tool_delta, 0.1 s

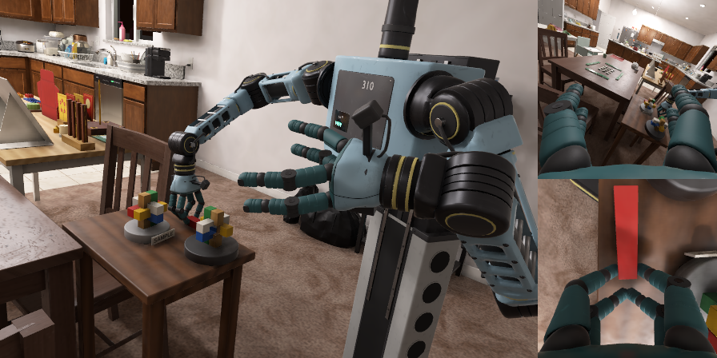R -192 479 1068, 10 99 -7, -58 0 -82, 17, tips 18 -16 130, 19 17 131, -19 5 127, -19 -6 127. L 25 125 471, -88 7 47, 42 -36 84, 112, tips 19 66 131, 19 -66 131, -19 -66 131, -19 66 131. Base. Camera 1251, 3 30 95, 99 -11 0

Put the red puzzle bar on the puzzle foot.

R508502472500500495485t500523489i500465479m500478486r500522487 L500500500500500500500 B500500500
